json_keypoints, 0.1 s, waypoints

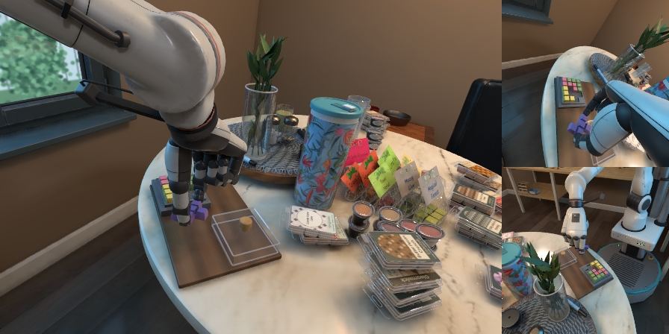R 540 -97 80, -7 -2 -100, 87 49 -7, 29, tips 21 32 177, 21 101 178, 9 64 89, -14 60 80, -31 60 72. Camera 268 -424 401, 70 53 -49, 65 -75 11
{"arm": {"points": [548.1, -94.3, 199.6, 518.5, -108.5, 81.5, 561.3, -84.6, 78.2], "thumb": [21.4, 31.8, 176.6], "index": [21.0, 100.8, 177.7], "middle": [8.9, 63.6, 89.3], "ring": [-14.0, 60.4, 80.0], "little": [-31.2, 59.6, 72.1]}}

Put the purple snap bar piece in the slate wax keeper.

{"arm": {"points": [569.1, -66.9, 200.9, 543.4, -71.2, 82.6, 575.6, -64.1, 79.9], "thumb": [22.3, 47.1, 173.7], "index": [22.9, 85.9, 174.8], "middle": [8.9, 62.7, 89.8], "ring": [-14.0, 60.0, 80.3], "little": [-30.2, 58.7, 72.4]}}
